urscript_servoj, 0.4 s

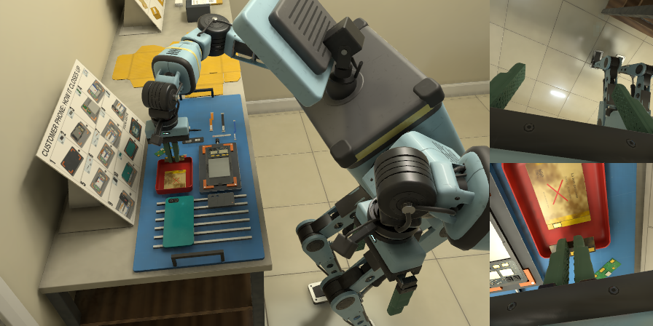R joints 142 36 -104 96 -76 85 -22, 547 -184 874, -1 0 -100, 98 -18 -1, 8. L joints 70 125 -5 122 134 -101 24, 279 425 1067, 0 0 -100, 0 -100 0, 110. Torso joints 288. Base. Camera 557 736 1662, -17 -72 -68, -96 27 -4
servoj([2.4745, 0.6341, -1.8159, 1.6743, -1.3307, 1.4905, -0.3916]) # right
rq_move(237) # right
servoj([1.2189, 2.1839, -0.0797, 2.1320, 2.3307, -1.7657, 0.4152]) # left
rq_move(0) # left
set_torso([0.288])
set_base([0.000, 0.000, 0.0000])

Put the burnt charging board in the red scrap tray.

servoj([2.4539, 0.6310, -1.8227, 1.6795, -1.3501, 1.4704, -0.3832]) # right
rq_move(254) # right
servoj([1.2172, 2.1840, -0.0789, 2.1317, 2.3307, -1.7653, 0.4152]) # left
